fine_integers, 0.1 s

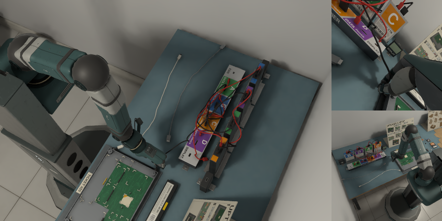R 41 -465 31, -6 -7 -100, 1 -100 7, 0, tips 14 34 126, 17 52 126, 6 44 68. Base. Camera -303 -807 1431, 36 28 -89, 49 -87 -7
4140,-46474,3095,30735,169,-994,0,1426,3413,12579,1666,5188,12565,610,4404,6769,0,0,0

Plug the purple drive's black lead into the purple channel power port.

4001,-46421,3086,30729,149,-1030,28,1553,4556,12265,1715,4550,12352,612,4404,6781,2,0,3
